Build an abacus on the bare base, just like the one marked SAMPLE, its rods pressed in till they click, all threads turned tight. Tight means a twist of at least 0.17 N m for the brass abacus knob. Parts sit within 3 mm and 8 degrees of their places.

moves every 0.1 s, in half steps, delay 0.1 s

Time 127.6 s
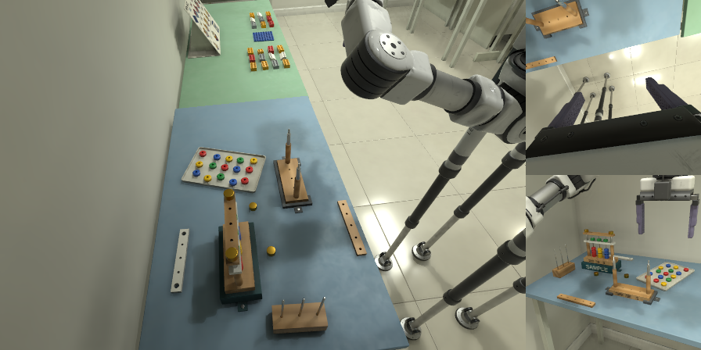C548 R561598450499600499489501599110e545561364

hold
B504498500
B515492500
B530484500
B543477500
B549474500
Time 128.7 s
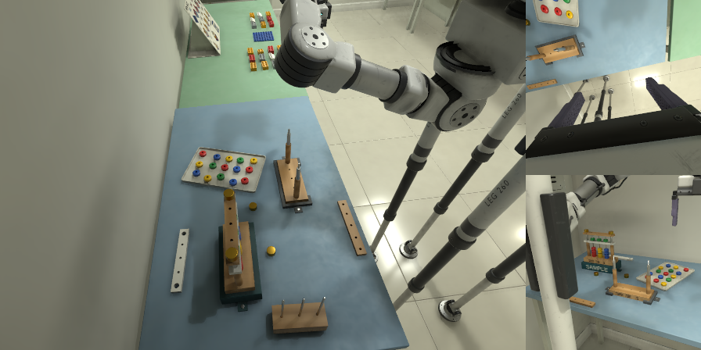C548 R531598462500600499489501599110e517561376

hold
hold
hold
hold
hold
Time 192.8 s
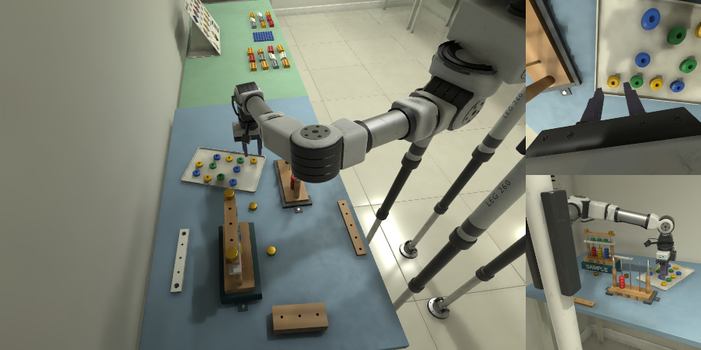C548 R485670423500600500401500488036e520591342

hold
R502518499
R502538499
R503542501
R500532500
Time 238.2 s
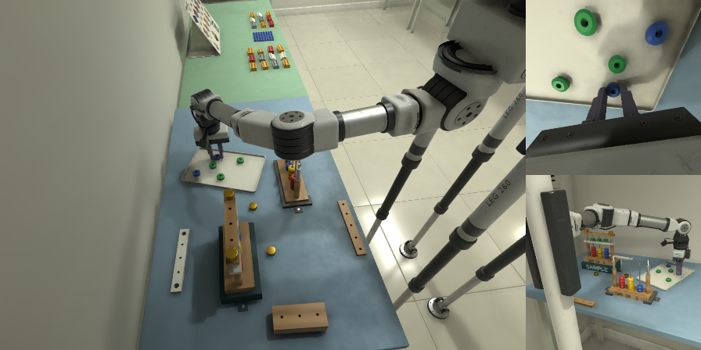C548 R452678429501600501401501489024e512599365

R513440494
R535424478
R561430462498502501500e521458425
R577440453
R584446450
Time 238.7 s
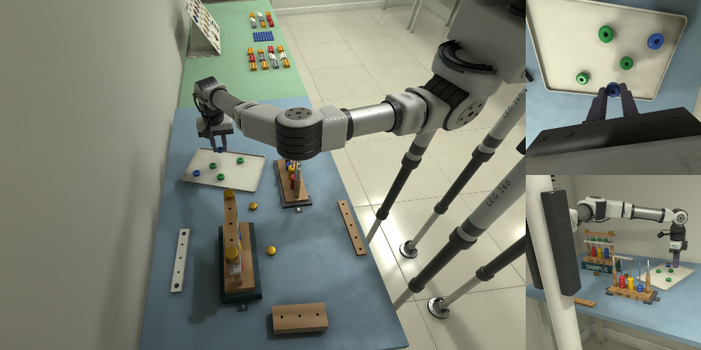C548 R459665425500600500401500489024e514591355

R589450451
R591450452
R593452458
R594450466
R597452475
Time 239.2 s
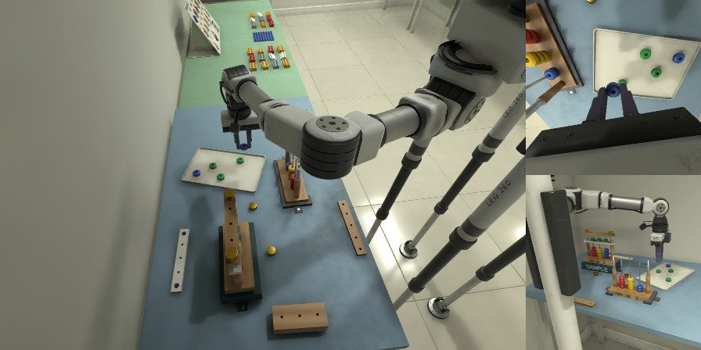C548 R481651413499600500401499489024e525581334

R600452483
R602452490
R599456494
R585472496
R567490498499500498500
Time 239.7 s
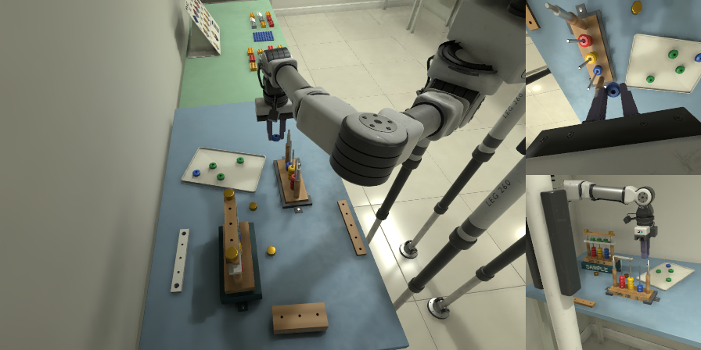C548 R507639409499600500401499489024e535571324

R538498500
hold
hold
hold
R500514500
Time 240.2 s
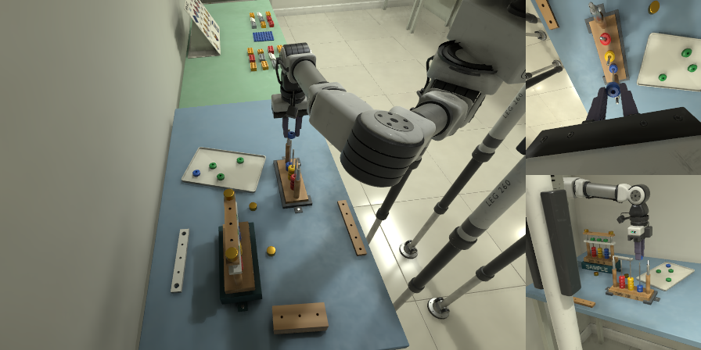C548 R515637409500600500401500489024e538570322

R500530500
R500544500
R500552500
R500568500
R500580500e486546503
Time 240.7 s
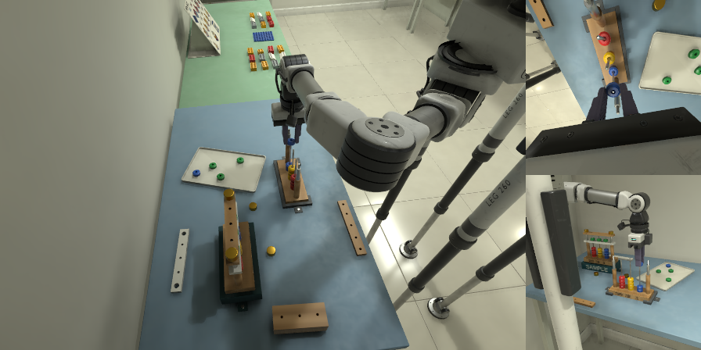C548 R516645409500600500401500489024e536573322

R500572500
R500552500500500500510
R500528500
hold
R499502498
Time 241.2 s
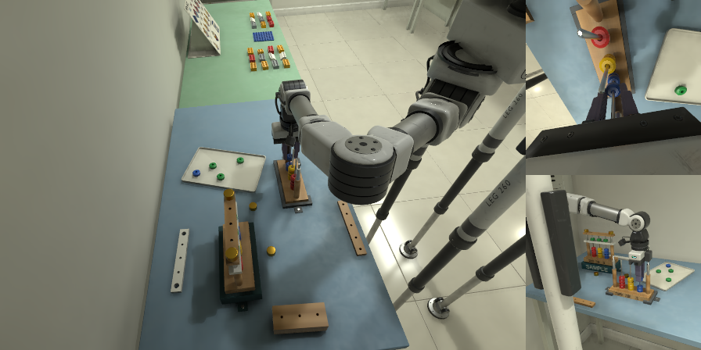C548 R516661409500600500401500489024e534582323

hold
R500500500
hold
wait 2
R500468500
R500432500
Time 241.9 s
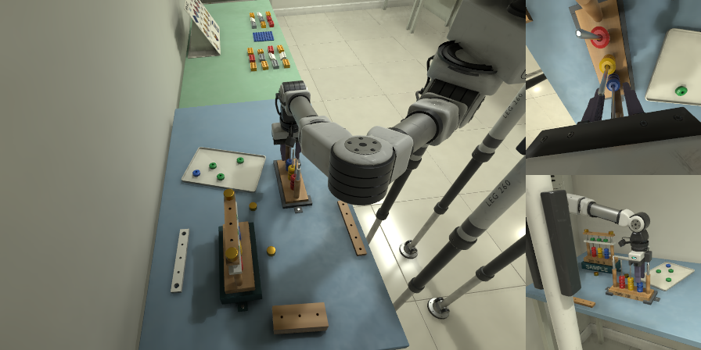C548 R516661409500600500401500489034e534582323

R500404500
R496400499
R471424501
R441458501
R415496504
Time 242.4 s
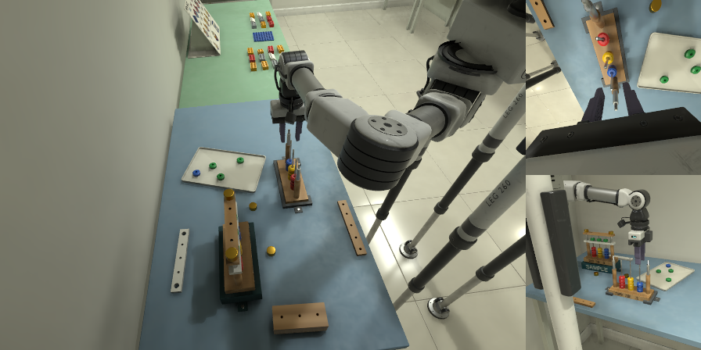C548 R513640409500600500401500489034e537571322

R399524503
R391540503
R391544503501498502500
R391544503
R391546503
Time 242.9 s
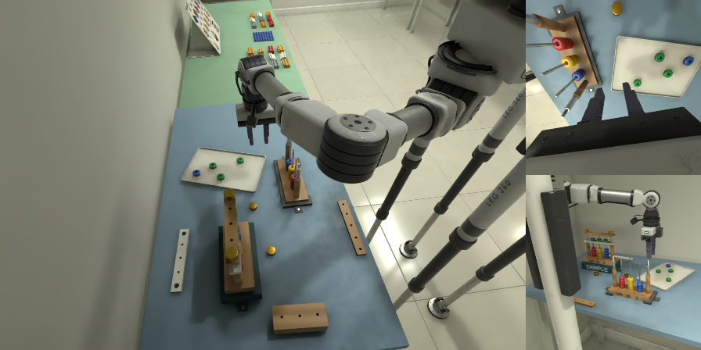C548 R488645409501600500401501489034e529576329

R391546503
R391546503
R391544503
R391546503
R391548503
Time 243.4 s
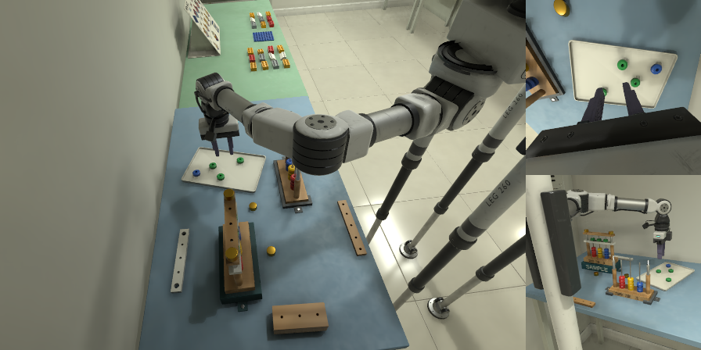C548 R461656410501600500401501488034e520586343

R393548503
R414548502
R439546502
R468530500
hold
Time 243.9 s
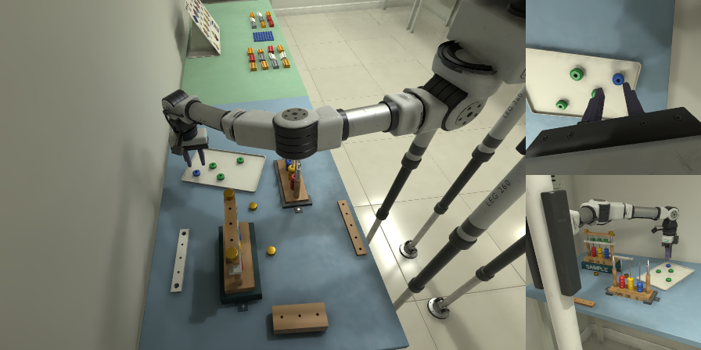C548 R438668410501600500401501488034e512595362

hold
R500500500501500502500
hold
R498504501
R499520503
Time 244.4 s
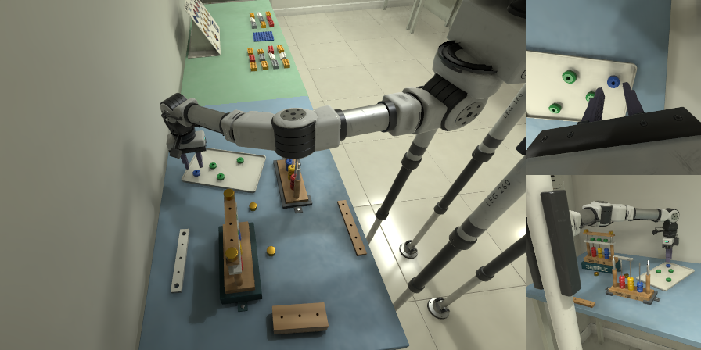C548 R436670410500600500401500488034e512596363

R501538502
R500542500
R500534500
R500518500
R500508500
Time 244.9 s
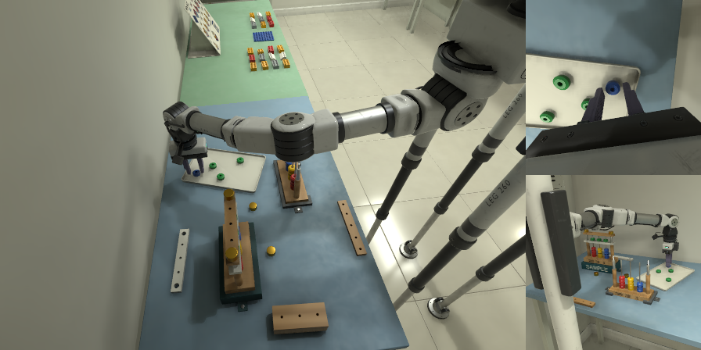C548 R436677410500600500401500488034e512600365

hold
R500500500500500500487
R500500500
hold
hold
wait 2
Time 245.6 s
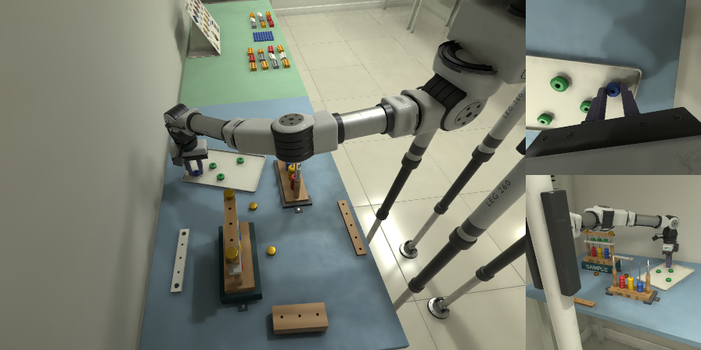C548 R436678410500600500401500489024e512601365

hold
R500500500500500500496
hold
hold
R504472501
R515442499
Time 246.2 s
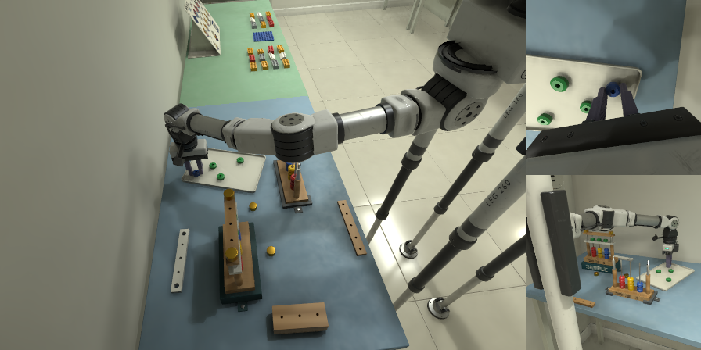C548 R436678410500600500401500488024e512601365

R542426498
R573432498
R592444496
R601452497
R603456499
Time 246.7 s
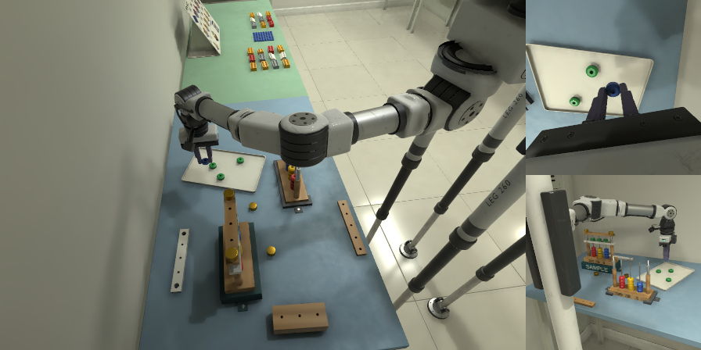C548 R449663410499600500401499488024e516590350

R603456499e531470441
R602458497
R602458497
R602458497
R603458499
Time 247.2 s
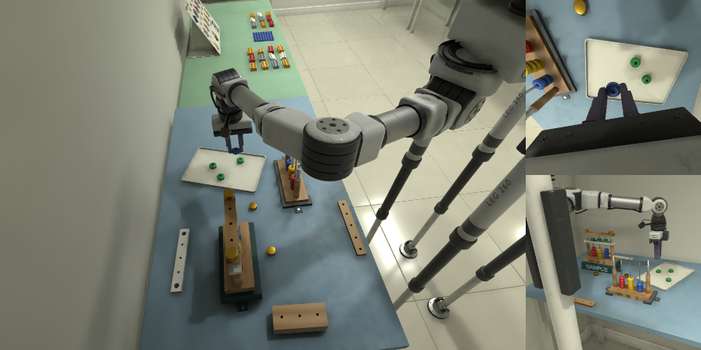C548 R475651409499600500401499488024e525581334

R603458499
R603458499
R603458499
R601462497499500498500
R586476498
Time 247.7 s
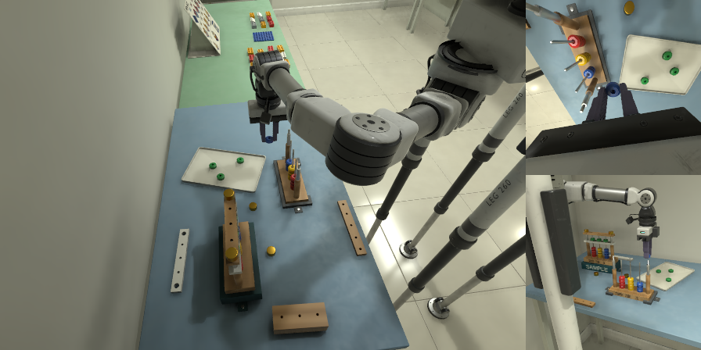C548 R502640409499600500401499488024e534572325

R565492499
R534500501
R511502501499500498500
hold
R500500500
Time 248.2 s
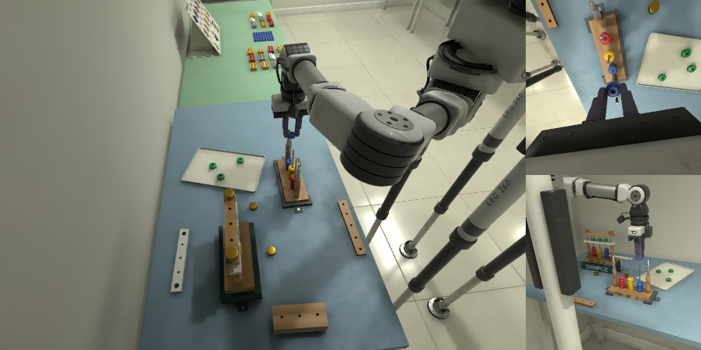C548 R515637409499600500401499488024e538569322

R500502500
R500512500
R500528500
R500542500
R500552500
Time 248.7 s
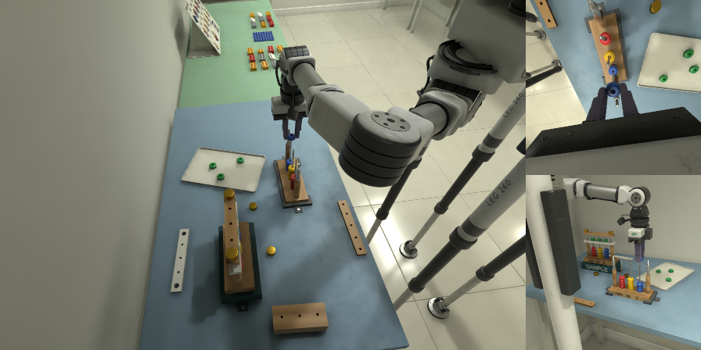C548 R515640409500600500401500488024e537570322

R500568500
R500580500e486550503
R500572500e489546499
R500552500500500500510e492526503
R500526500e496510501
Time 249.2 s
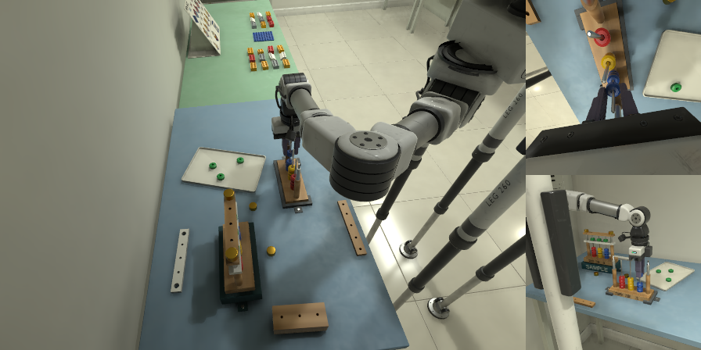C548 R516658409500600500401500488024e534580323

R500510500
hold
hold
hold
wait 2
R500466500
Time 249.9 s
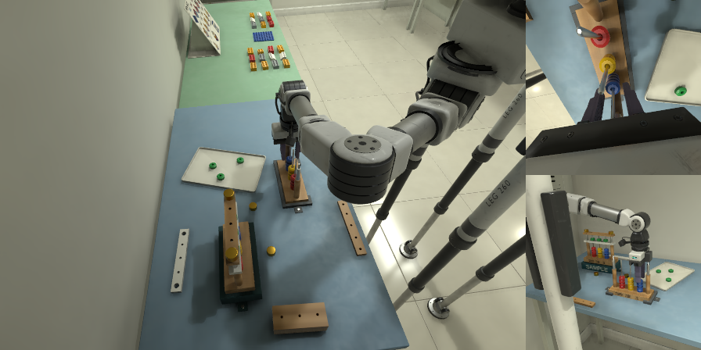C548 R516661409500600500401500488034e533582323

R500430500
R500402500
R495398498500500500508
R470420485
R441456469
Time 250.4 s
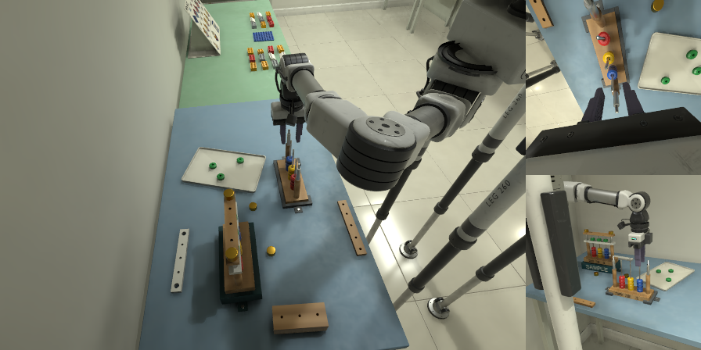C548 R515641408499600500401499489035e537572322

R414492459
R402518453502502499500
R397530451
R396534449
R397534451499502503500
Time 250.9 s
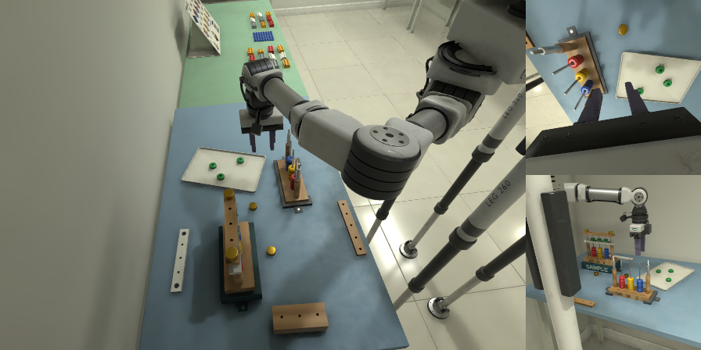C548 R492642397501600501401501489042e538575320

R397534451
R397534451
R396534449501502502500
R397534451
R397534446
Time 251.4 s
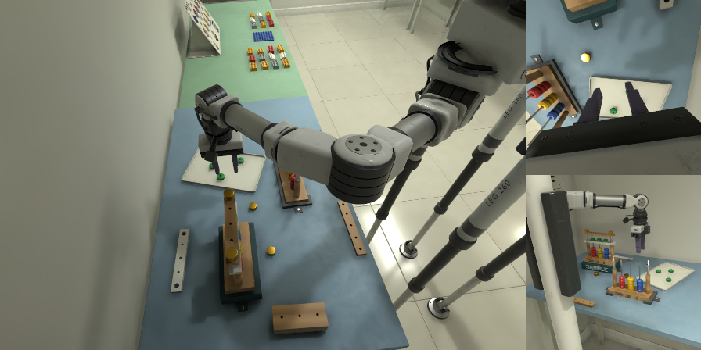C548 R465651384501600501400501491042e533582323

R402536442
R406536435499502503500
R412536427
R421536417499502503500
R442534406
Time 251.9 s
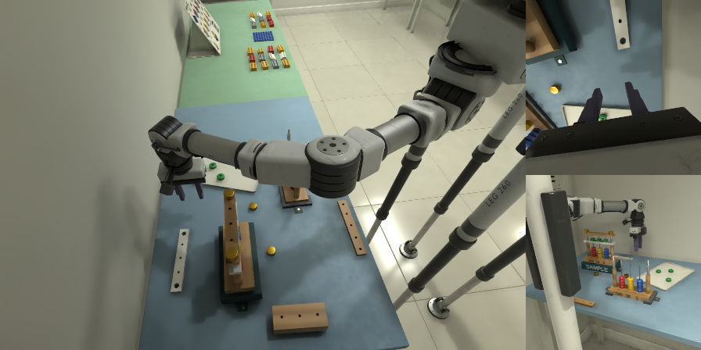C548 R442659367501600501400501492042e525590332

R463530397499502503500
R485528389
R500528388
R506532407
R505532433
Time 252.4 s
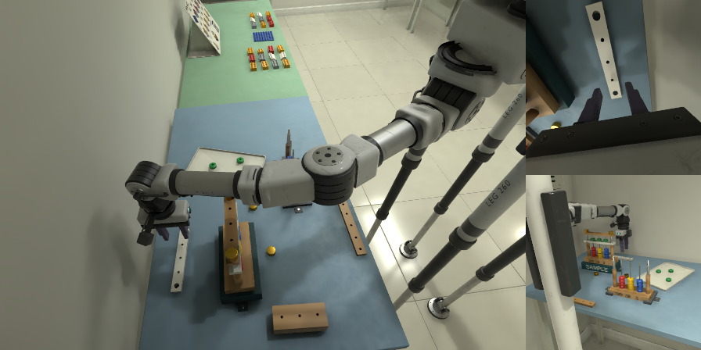C548 R436667340500600501400500493042e525596333

R501522466500502500500
hold
R500500500
hold
R501502497
R501518497
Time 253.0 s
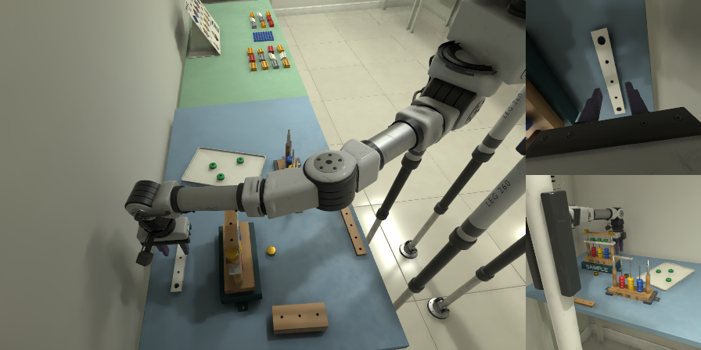C548 R437671333500600501400500494042e526599332

R504536499
R504542499
R502536499
R500518500
R501506502
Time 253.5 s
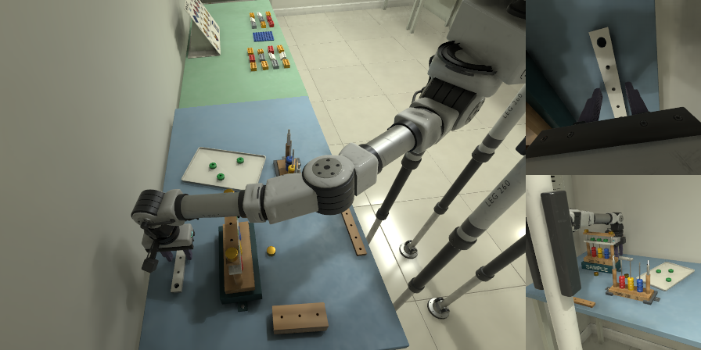C548 R437678333500600501400500494042e526602332

hold
R500500500500500500474
hold
hold
hold
R500502500
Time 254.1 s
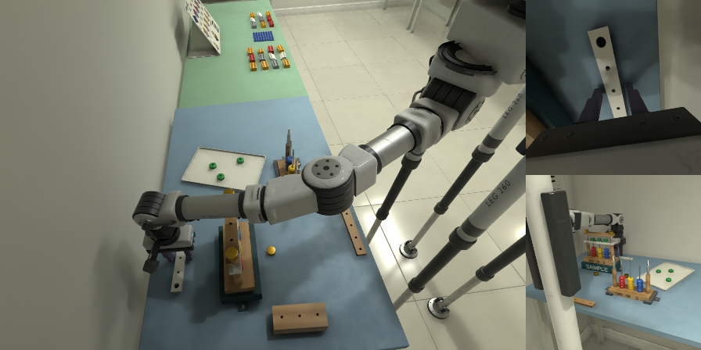C548 R437679333500600501400500494035e526603332

hold
hold
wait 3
R500470500
R501436502
R503404501
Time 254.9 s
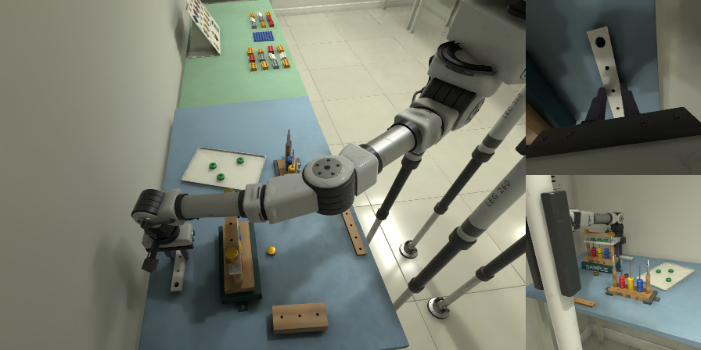C548 R437675333500600501400500494025e526602332

R507394502
R510388505500498500500
R514390510
R521392512
R529394516
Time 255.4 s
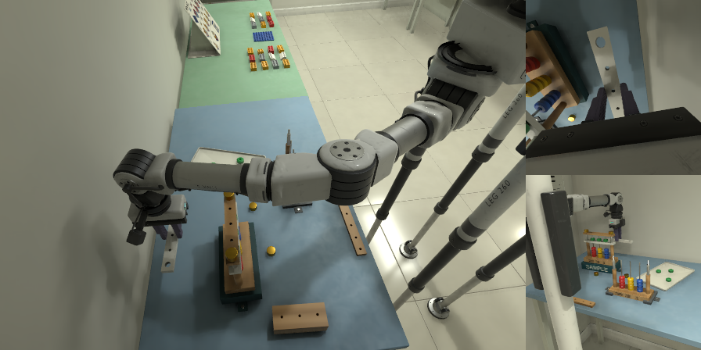C548 R440648335500600500400500493025e529588327

R539398523
R550408529500498500500
R563426538
R576444544
R587468551501498497500
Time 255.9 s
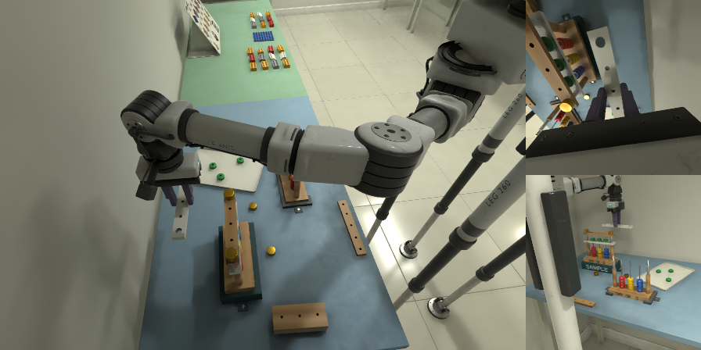C548 R452625342499600500400499492025e539573320

R593486555
R595498561
R593504563
R592506566501498497500
R591506568
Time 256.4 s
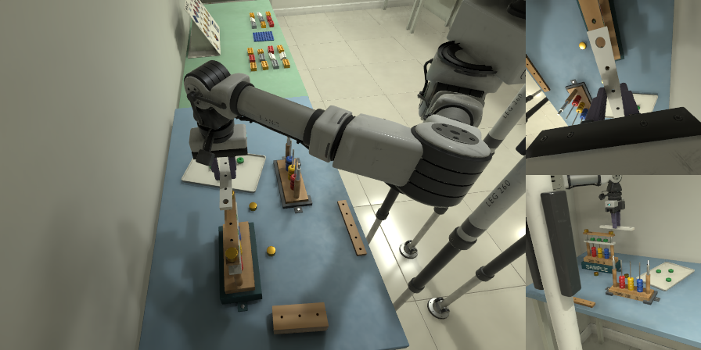C548 R476622357499600500400499491025e552567311

R588504572
R585504575
R580504579502498499500
R579506583
R575508584
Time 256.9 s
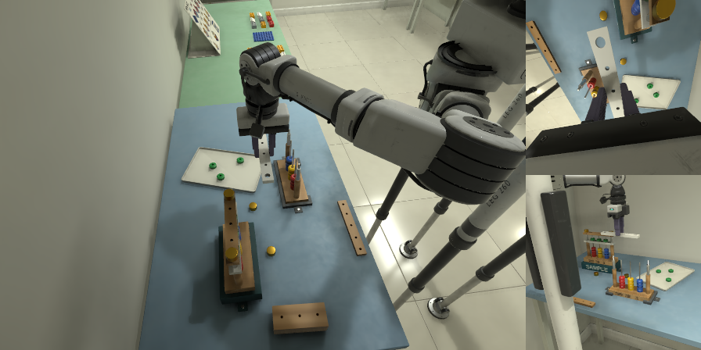C548 R498623376499600500401499490025e558563309

R573512585e469512515
R568524582501498497500e455534515
R562540576e452530521
R543552553e462520519
R525552530
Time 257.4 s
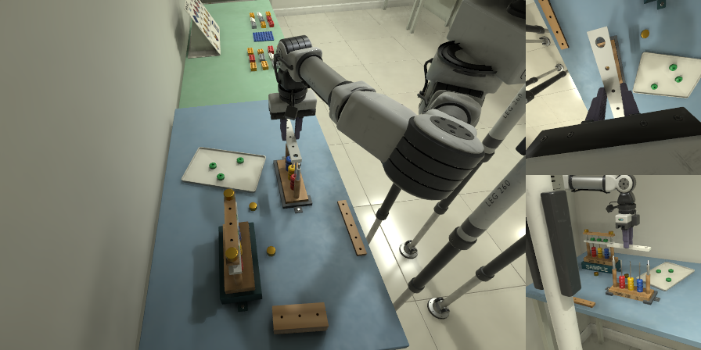C548 R515629396500600500401500489025e550565313

R510534511
hold
R500500500
hold
R500502500
R499516498500498500500
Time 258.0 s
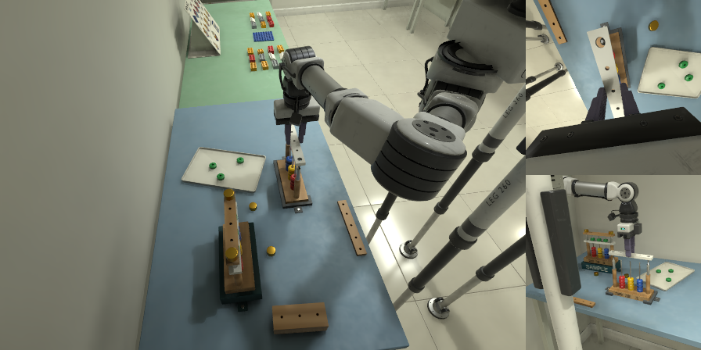C548 R517635399500600500401500489025e547568314

R499530496
R499532498
R500528500
R500534500
R500542500
